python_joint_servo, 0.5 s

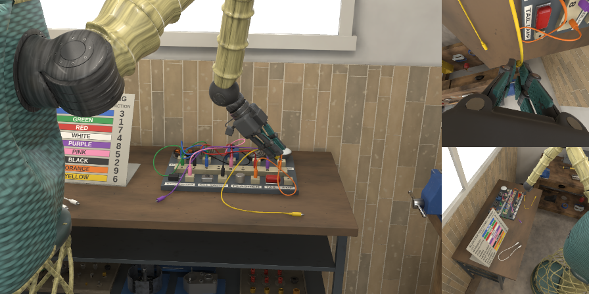R joints 128 27 2 110 -105 -51 4, 686 -533 170, 14 -64 -75, 91 -23 36, 11. Torso joints 843. Base. Camera -932 -658 775, 92 16 -35, 18 -98 2
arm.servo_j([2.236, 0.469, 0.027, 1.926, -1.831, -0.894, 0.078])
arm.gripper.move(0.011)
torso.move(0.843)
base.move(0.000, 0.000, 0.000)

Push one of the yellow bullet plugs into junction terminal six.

arm.servo_j([2.259, 0.627, 0.186, 1.846, -1.604, -0.776, 0.257])
arm.gripper.move(0.000)
